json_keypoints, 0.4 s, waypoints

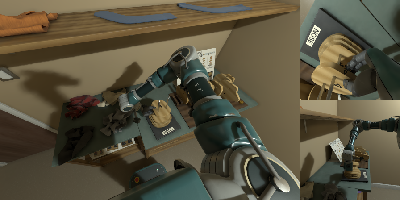R 442 -169 148, 9 -95 -30, 3 30 -95, 11, tips 14 34 124, 23 60 125, 6 61 125, -10 43 56, -22 42 51. Base. Head -20 53. Camera 123 -29 719, 56 -20 -80, -34 -94 0
{"arm": {"points": [431.1, -54.8, 183.5, 441.1, -173.5, 162.3, 442.0, -164.1, 132.8], "thumb": [14.2, 34.3, 123.7], "index": [23.2, 60.1, 124.7], "middle": [5.9, 60.5, 125.2], "ring": [-10.0, 42.5, 55.8], "little": [-21.9, 41.8, 50.9]}, "base": [0.0, 0.0, 0.000], "head": [-0.351, 0.930]}

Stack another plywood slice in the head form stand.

{"arm": {"points": [431.2, -54.1, 143.7, 441.2, -170.3, 114.1, 441.8, -163.7, 95.1], "thumb": [15.1, 38.4, 122.7], "index": [23.2, 58.2, 123.8], "middle": [6.0, 57.7, 124.4], "ring": [-10.1, 42.8, 55.5], "little": [-21.2, 41.0, 51.8]}, "base": [0.0, -0.6, 0.000], "head": [-0.350, 0.929]}
